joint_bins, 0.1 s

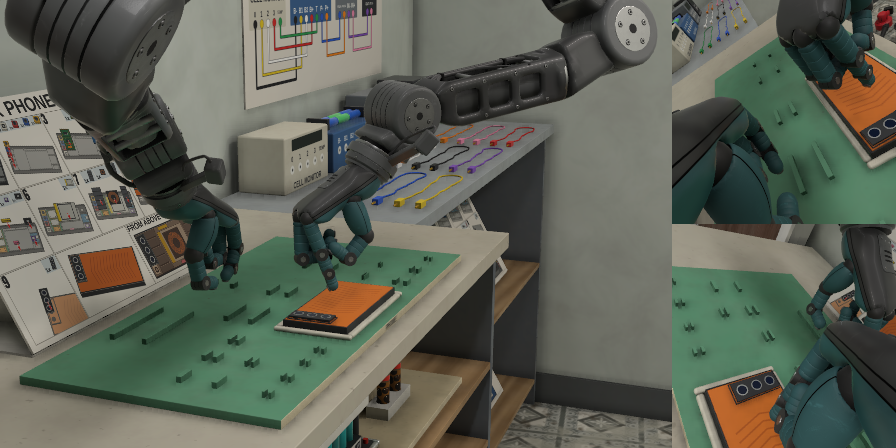R joints -37 20 -49 121 -18 -44 17, 120 42 58, -9 11 -99, 77 64 0, 0, tips 21 44 80, 17 47 124, 6 44 74, -10 40 67. L joints 17 55 -72 117 60 -40 -39, 238 107 54, -6 0 -100, -2 100 0, 10, tips 18 -29 107, 17 -65 108, 6 -44 74, -10 -40 66. Torso joints 533. Base. Camera -337 1139 419, 37 -90 -24, -93 -38 -1

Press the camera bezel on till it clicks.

131 122 126 122 126 128 128 0 128 128 128 128 128 128 128 128 128 128 128 128 128 128 128 128 128 128 128 28 128 128 128 128 128 128 128 128 128 128 128 128 128 128 128 128
